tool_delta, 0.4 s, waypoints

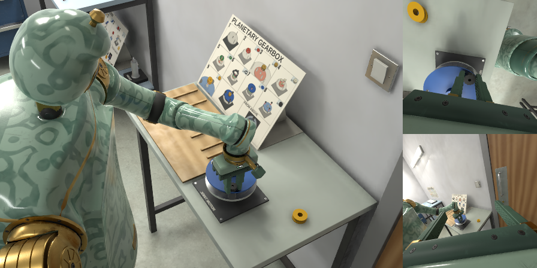R 140 549 267, 32 7 94, 94 6 -33, 110. L 92 960 805, -1 100 -1, -91 -1 -42, 24. Base. Camera 1867, 0 69 73, 100 0 0

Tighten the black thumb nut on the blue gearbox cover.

R500500500 L500500500500500500511 B500500500
